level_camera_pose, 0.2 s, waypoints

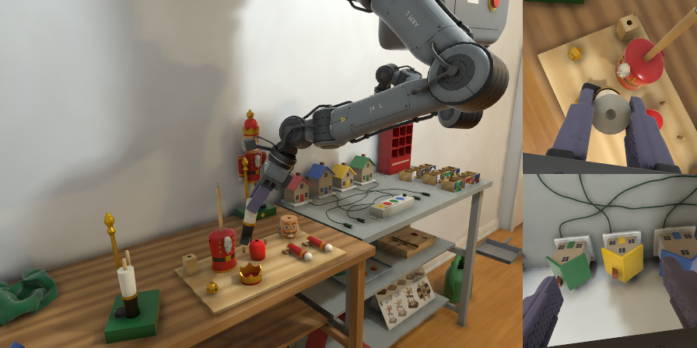R 454 212 1431, -10 96 27, -78 9 -62, 94. L -34 305 826, -54 84 2, 0 -3 100, 32. Base. Camera 520, -1 27 96, 100 5 0
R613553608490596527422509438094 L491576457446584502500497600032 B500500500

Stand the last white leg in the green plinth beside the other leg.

L483572453440580509515500599001
